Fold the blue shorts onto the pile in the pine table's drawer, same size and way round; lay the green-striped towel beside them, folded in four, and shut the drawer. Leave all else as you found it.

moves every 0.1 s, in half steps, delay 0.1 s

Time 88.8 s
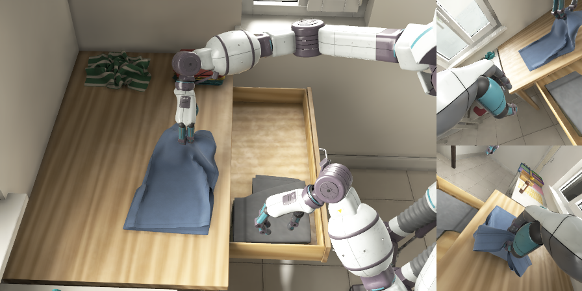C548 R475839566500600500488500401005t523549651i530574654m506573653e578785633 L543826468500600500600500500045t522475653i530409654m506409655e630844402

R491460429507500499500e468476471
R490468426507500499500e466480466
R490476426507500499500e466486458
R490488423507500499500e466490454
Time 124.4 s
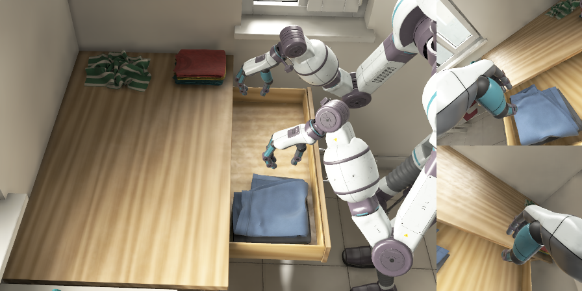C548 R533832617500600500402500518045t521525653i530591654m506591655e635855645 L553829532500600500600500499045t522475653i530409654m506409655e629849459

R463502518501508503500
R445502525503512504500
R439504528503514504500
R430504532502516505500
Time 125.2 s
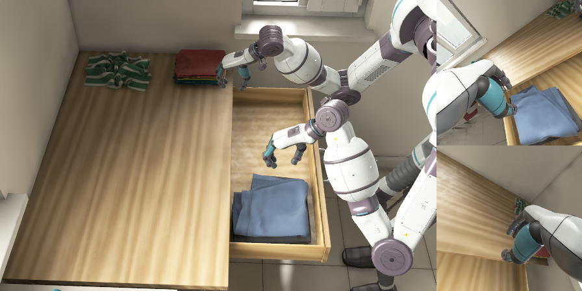C548 R512833627497600503406496533045t521525653i530591654m506591655e623851644 L553829532500600500600500499045t522475653i530409654m506409655e629848459

R405504544504520509500
R402504544504522509500
R401504546504522509500
R401506546505522507500e443468496
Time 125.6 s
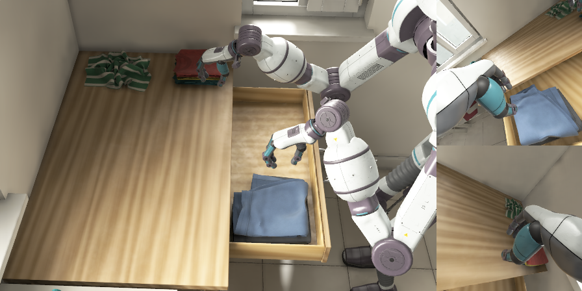C548 R493834636493600505412492546045t521525653i530591654m506591655e612847642 L553829532500600500600500499045t522475653i530409654m506409655e629849459

R403506547504522509500
R404504545504520509500
R408504543504520509500
R413504539505520507500
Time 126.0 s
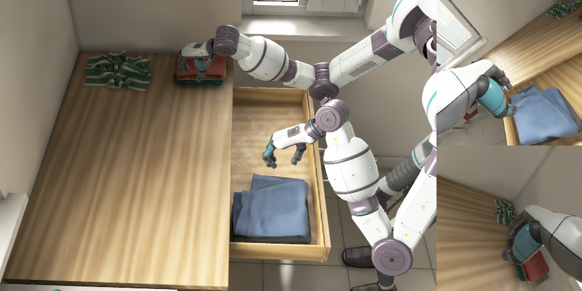C548 R473835645490599509420487559045t521525653i530591654m506591655e599840640 L553829532500600500600500499045t522475653i530409654m506409655e629848459

R418506537505518507500
R426504535505516507500
R433504534503514506500
R442502527503512506500
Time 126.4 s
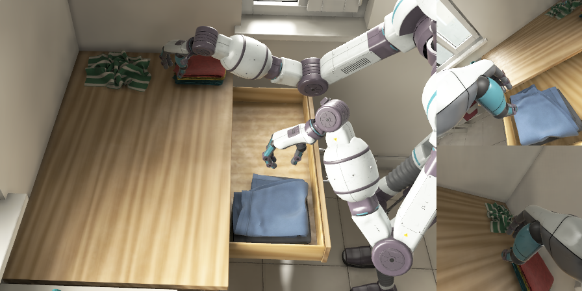C548 R456836653488598513429483568045t521525653i530591654m506591655e588831637 L553829532500600500600500499045t522475653i530409654m506409655e629848459

R452502521503510506500
R471502511503506504500
hold
hold
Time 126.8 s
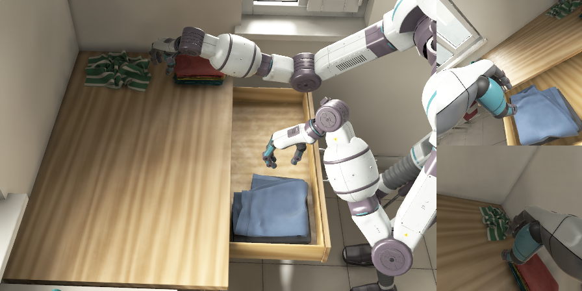C548 R446837658487598515434480573045t521525653i530591654m506591655e581825635 L553829532500600500600500499045t522475653i530409654m506409655e629848459

hold
hold
B501500500
B510500500
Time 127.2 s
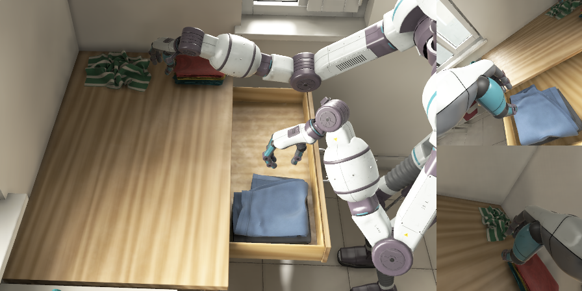C548 R446837658486598516434479573045t521525653i530591654m506591655e581825635 L553829532500600500600500499045t522475653i530409654m506409655e629849459

B524500500
B536500499
B537500499
B527500499
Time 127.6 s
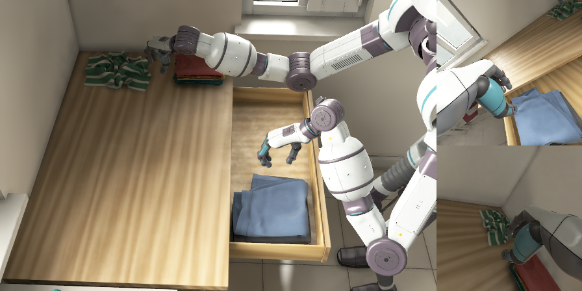C548 R440835658485598516435479573045t521525653i530591654m506591655e574825635 L546828532499600500600501499045t522475653i530409654m506409655e621848459

hold
hold
hold
hold
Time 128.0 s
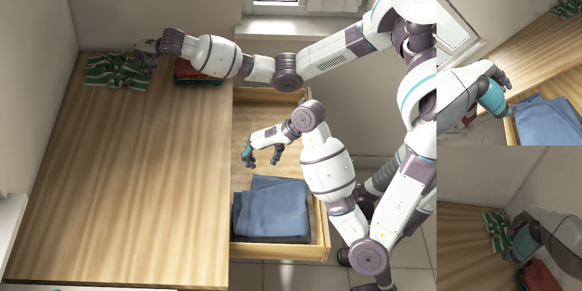C548 R431837658487598516434480573045t521525653i530591654m506591655e566825635 L537829532501600500600499499045t522475653i530409654m506409655e613849459

hold
hold
hold
hold
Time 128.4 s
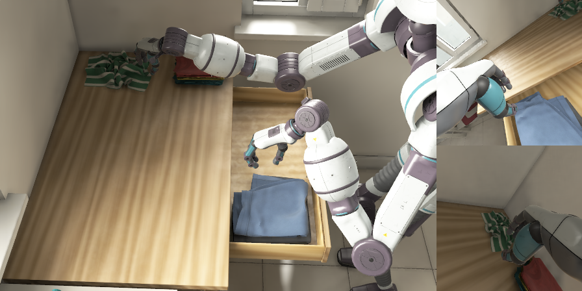C548 R432837658486598516434479573045t521525653i530591654m506591655e567825635 L538829532500600500600500499045t522475653i530409654m506409655e614849459

hold
hold
R482538520494502494500t500502500i500499500m500498500
R467570539488502489500m500499500
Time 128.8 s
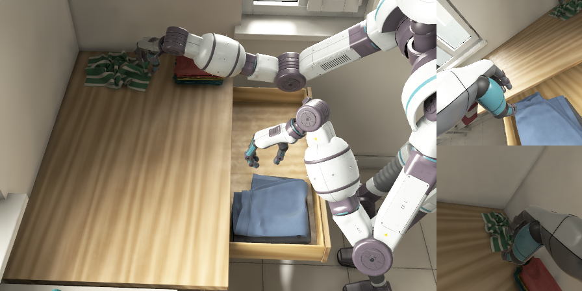C548 R432836658486598516435479573045t521525653i530591654m506591655e567825635 L538829532500600500600500499045t522475653i530409654m506409655e614848459

R462584548484504487500t501509499i500495499m500497499
R465574542485504490500t500501500i500498500m500499500
R471564536489502491500t500504500i500497500m500498500
R475554532490502492500t500497501i500501501m500500501
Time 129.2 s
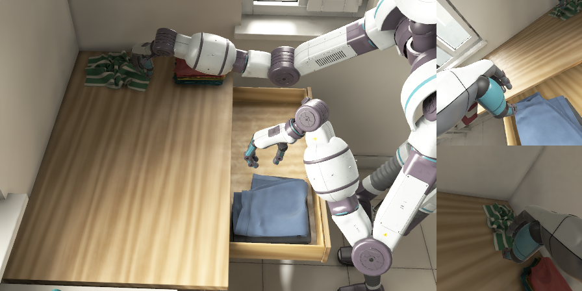C548 R426851666495600507435492576037t522531652i530587654m506588654e560817636 L538829532500600500600500499045t522475653i530409654m506409655e614848459

R479544525492502493500
R482536520493502496500i500501500
R489522512
hold
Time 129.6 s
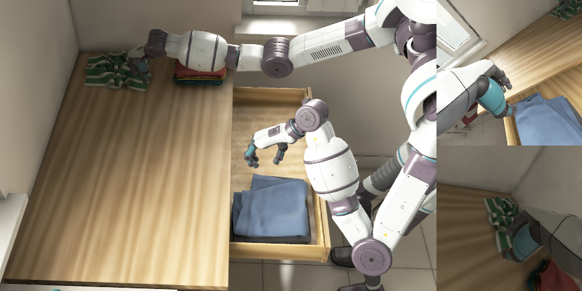C548 R422861671500600501436500577040t522529653i530588655m506589655e554808636 L538829532500600500600500499045t522475653i530409654m506409655e614848459

Rm500500499
hold
hold
R495516509500502500500
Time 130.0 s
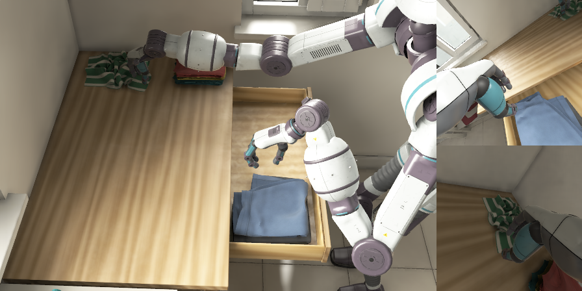C548 R421862671500600500436500577040t522528653i530588654m506588654e553807637 L538829532500600500600500499045t522475653i530409654m506409655e614848459

R492532514502506501500
R491540516502508501500
R491536511502508501500
R492530510502508501500
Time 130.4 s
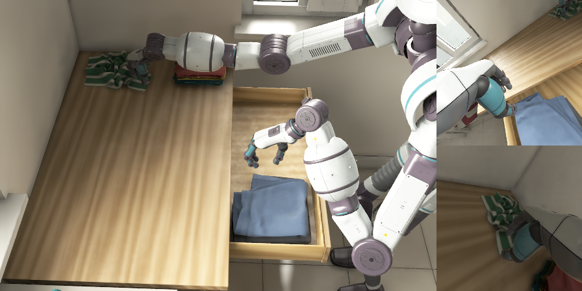C548 R420867673500600501438499579040t522528653i530588654m506588654e551804636 L538829532500600500600500499045t522475653i530409654m506409655e614849459

R494528506502506501500
R498526504502506501500
R499524502
R499520502501504503500
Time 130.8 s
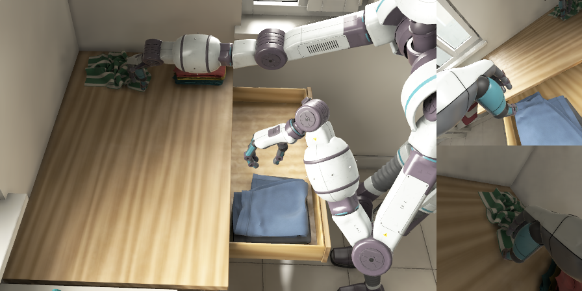C548 R419873675500600502442498582040t522528653i530588654m506588654e548798635 L538829532500600500600500499045t522475653i530409654m506409655e614848459

R499516502
R499510502
hold
hold
